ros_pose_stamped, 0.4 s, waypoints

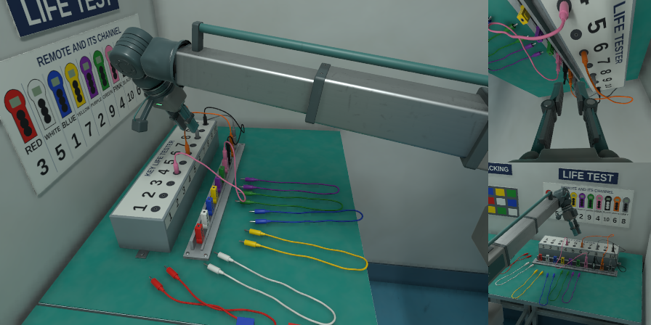R 308 834 196, 47 -20 -86, 37 93 -1, 20. Base. Camera -385 571 538, 83 15 -53, 16 -99 -4
pose: {position: {x: 0.3082, y: 0.8341, z: 0.1964}, orientation: {x: 0.182, y: 0.947, z: -0.056, w: 0.257}}
gripper: {position: 0.0197}
base: {forward: 0.0000, left: 0.0000, turn_left: 0.000}

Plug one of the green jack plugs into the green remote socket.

pose: {position: {x: 0.3054, y: 0.7283, z: 0.2029}, orientation: {x: 0.419, y: 0.907, z: 0.013, w: -0.039}}
base: {forward: -0.0002, left: 0.0000, turn_left: 0.000}
